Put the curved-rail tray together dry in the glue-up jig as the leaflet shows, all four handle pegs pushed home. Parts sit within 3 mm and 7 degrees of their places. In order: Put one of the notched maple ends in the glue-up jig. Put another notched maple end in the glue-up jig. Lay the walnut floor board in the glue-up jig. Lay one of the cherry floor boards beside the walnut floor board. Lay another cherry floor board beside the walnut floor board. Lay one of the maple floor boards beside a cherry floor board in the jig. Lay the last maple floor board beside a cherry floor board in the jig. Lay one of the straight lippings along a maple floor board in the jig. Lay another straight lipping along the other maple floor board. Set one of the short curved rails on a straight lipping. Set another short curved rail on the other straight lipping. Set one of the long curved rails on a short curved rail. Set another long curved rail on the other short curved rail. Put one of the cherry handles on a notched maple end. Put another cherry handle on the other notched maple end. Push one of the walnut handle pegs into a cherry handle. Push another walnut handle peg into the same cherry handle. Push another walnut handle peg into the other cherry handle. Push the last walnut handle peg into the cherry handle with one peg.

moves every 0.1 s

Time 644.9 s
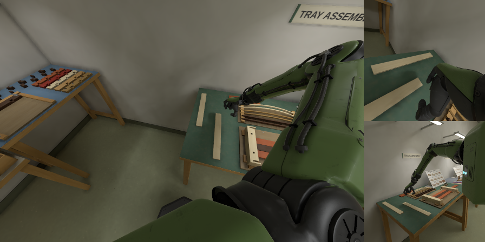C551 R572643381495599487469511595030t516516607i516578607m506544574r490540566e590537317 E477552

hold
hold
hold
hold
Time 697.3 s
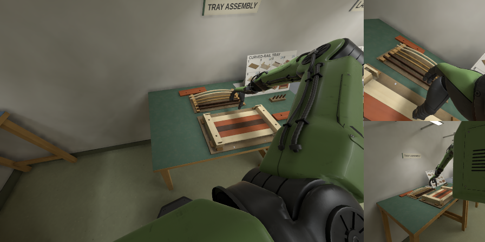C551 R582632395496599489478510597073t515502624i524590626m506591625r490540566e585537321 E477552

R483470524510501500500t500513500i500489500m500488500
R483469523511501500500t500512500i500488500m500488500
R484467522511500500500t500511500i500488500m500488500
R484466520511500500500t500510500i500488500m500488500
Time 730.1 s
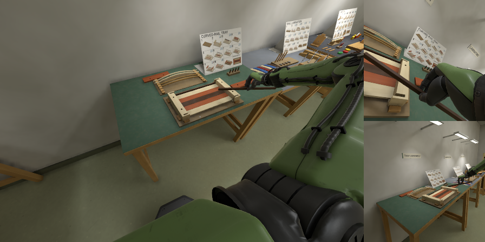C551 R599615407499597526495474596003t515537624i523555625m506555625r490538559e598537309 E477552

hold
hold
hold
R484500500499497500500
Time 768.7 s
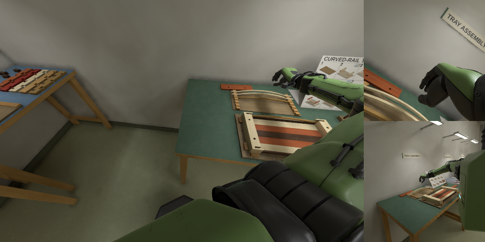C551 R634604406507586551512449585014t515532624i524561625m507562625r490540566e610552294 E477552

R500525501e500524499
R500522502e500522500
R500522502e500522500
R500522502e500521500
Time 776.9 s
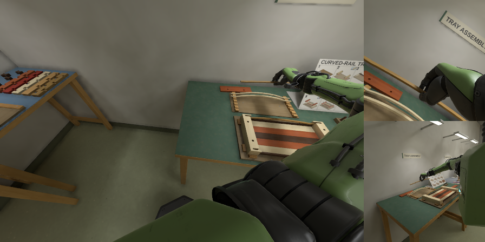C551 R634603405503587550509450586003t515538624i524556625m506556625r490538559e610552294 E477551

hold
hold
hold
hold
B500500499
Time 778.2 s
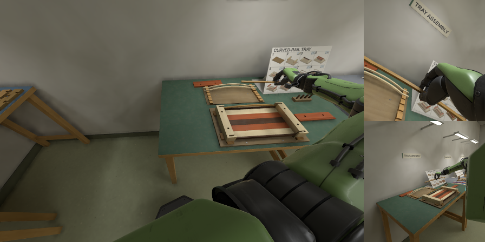C551 R635604404503587550509450586003t515538624i524556625m506556625r490538559e610552294 E477551

R500500499 B487501421
B488501420
R500499500 B488501422
B488501427
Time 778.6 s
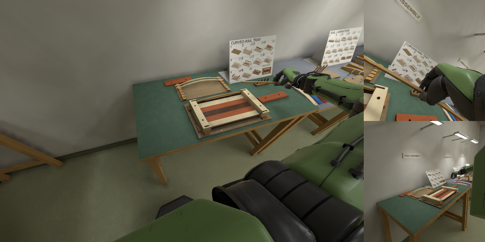C551 R635604404503587550509450586003t515538624i524556625m506556625r490538559e612552291 E477552

B489501434
B491501442
R498500501 B493500452
R497500502 B494500465
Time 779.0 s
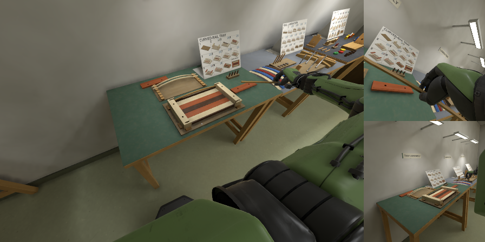C551 R635604405503587550509450586003t515538624i524556625m506556625r490538559e610553294 E477552

B496500478
R498499501 B498500490
R498500501
R498500502
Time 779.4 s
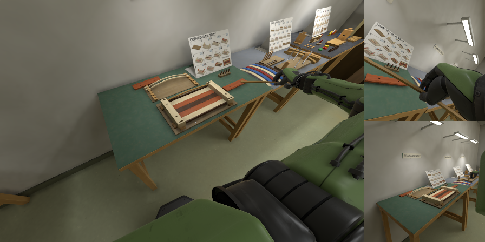C551 R634603405503587550509450586003t515538624i524556625m506556625r490538559e610552294 E477552

hold
hold
hold
R486497504499497500500 B500500500
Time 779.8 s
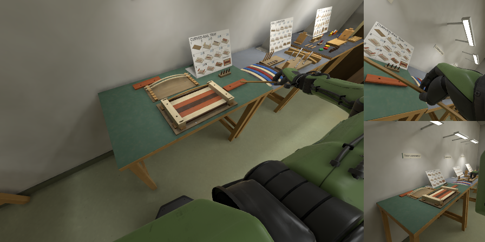C551 R634604405503587550509450586003t515538624i524556625m506556625r490538559e610552294 E477552

R471495508499494500500
R460494510498492500500
R455495508497491499500
R452497506497491499500
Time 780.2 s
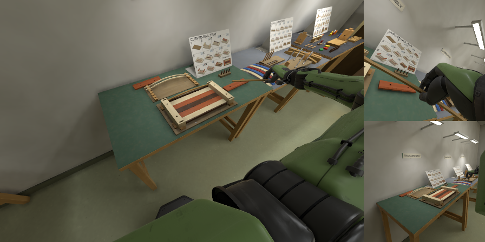C551 R619602408498588547499453588003t515538624i524556625m506556625r490538559e608547297 E477552

R451499504497491500500
R451500501496490500500
R451501498496490500500
R451503496496490500500
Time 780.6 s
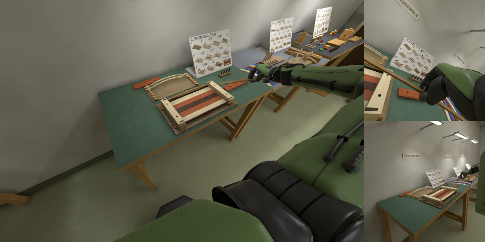C551 R600602409493590542488457590003t515538624i524556625m506556625r490538559e605540300 E477552

R452504494495491500500
R453506491495491500500
R454507488495491499500
R454507486495490499500
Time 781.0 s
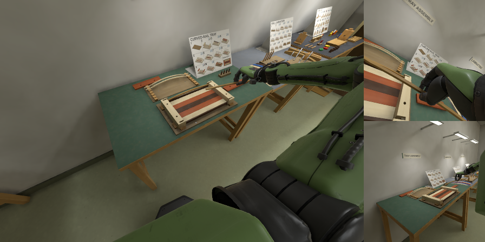C551 R577605405489593534474464590003t515538624i524556625m506556625r490538559e601535304 E477552

R455508484494491500500
R456510481494491500500
R458510478494491499500
R460511476493491499500
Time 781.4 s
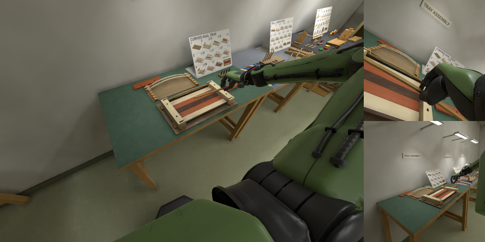C551 R558609396486596524462473588003t515538624i524556625m506556625r490538559e597529307 E477552

R461511474493492499500
R462511472493492499500
R466511471493492499500
R475508477494494499500
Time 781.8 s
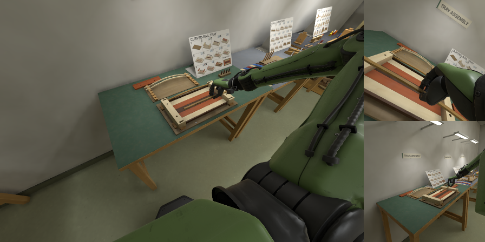C551 R543614386485598513452481586003t515538624i524556625m506556625r490538559e591525311 E477552

R485505485496496500500
R494502492
hold
hold
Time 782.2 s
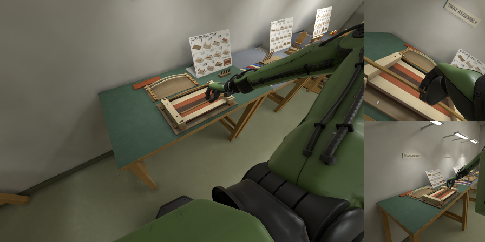C551 R538616380485599508448485584003t515538624i524556625m506556625r490538559e590524312 E477552

hold
R500500500
R500501500
R500502500500500499500
R500501500
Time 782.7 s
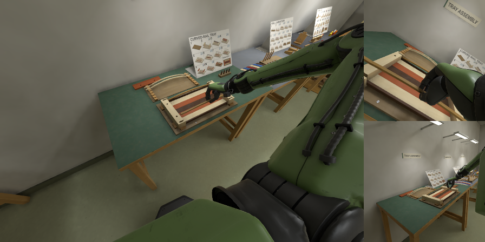C551 R538616380486599508448486584003t515538624i524556625m506556625r490538559e590524312 E477552

hold
hold
R500502500
R500509500e500509500
R500517500e500517500
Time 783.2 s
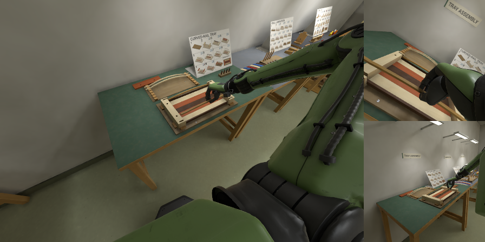C551 R538616380486599508448486584003t515538624i524556625m506556625r490538559e590524312 E477551

R500522500e499521501
R500522501e499521501
R499517501e499518500
R499509500
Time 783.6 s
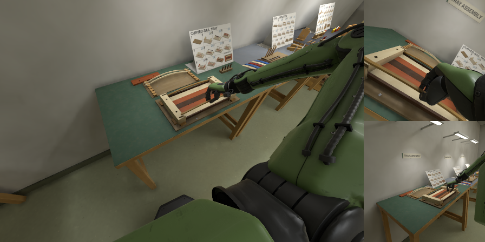C551 R538616380486599508448486584003t515538624i524556625m506556625r490538559e589524312 E477552

hold
hold
hold
hold
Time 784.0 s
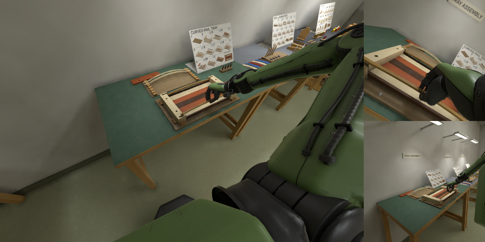C551 R538616380486599508448486584003t515538624i524556625m506556625r490538559e590524312 E477552

R499501500500501500500
R499501499
R499501498501501501500
R500501498501501501500
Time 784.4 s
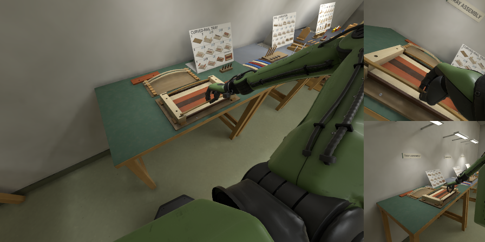C551 R538617380485599509449485585003t515538624i524556625m506556625r490538559e590524312 E477552

R501501499501501500500
hold
R500500499
hold
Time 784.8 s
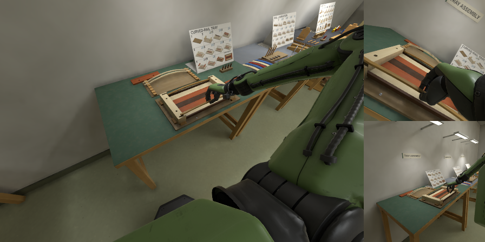C551 R538617379486598510450484585003t515538624i524556625m506556625r490538559e591525312 E477552

R499500500499500500500
R499500502498500500500
hold
hold
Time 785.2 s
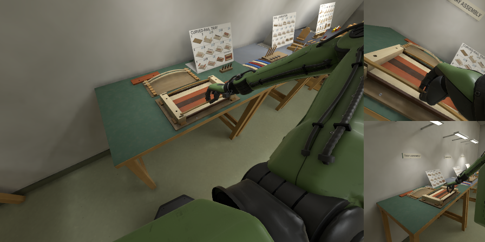C551 R538617380486599508450486585003t515538624i524556625m506556625r490538559e589524312 E477552

R500499499500499500500
hold
R500500500
hold
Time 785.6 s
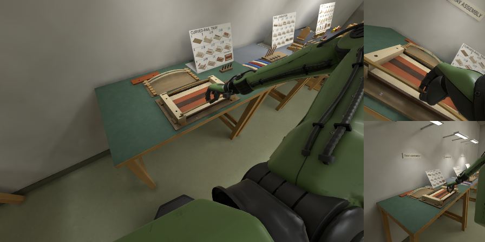C551 R538617380486599508449486585003t515538624i524556625m506556625r490538559e589524312 E477552

R499500500
R499501500
R500505500e500506500
R500508500e500508500
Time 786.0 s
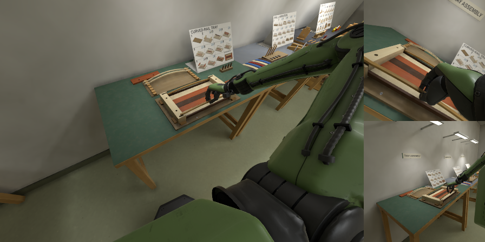C551 R538617380486599508449486585003t515538624i524556625m506556625r490538559e589523313 E477552

R500506500e500506500
Re500502500
hold
hold
hold
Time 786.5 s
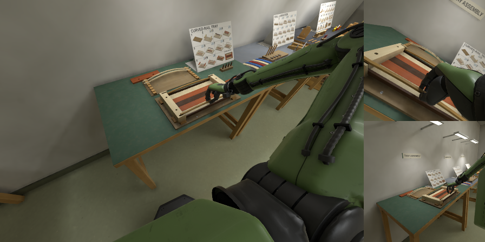C551 R538617380486599508449486585003t515538624i524556625m506556625r490538559e589524313 E477552

hold
R501500501
R502499502
hold
R500500500
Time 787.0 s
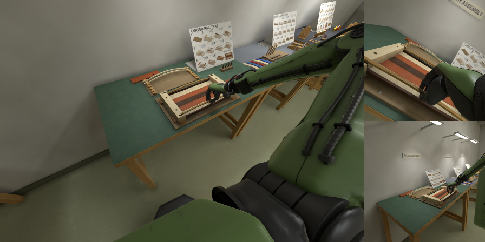C551 R538617380486599508449486585003t515538624i524556625m506556625r490538559e589524312 E477552

R500501499501499499500
R500502499
R501502499
R501502499500499500500
